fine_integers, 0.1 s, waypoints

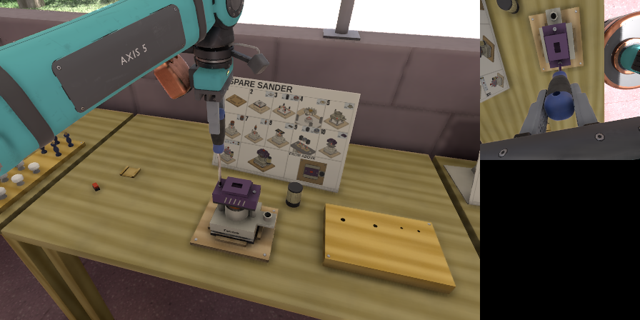R 575 -72 1152, 0 0 -100, -97 -24 0, 31. Camera 138 -316 1434, 73 32 -60, 41 -91 1
57530,-7214,115248,-24742,19321,28,3086

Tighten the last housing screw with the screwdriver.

57648,-7331,115136,-17247,26232,3,2156
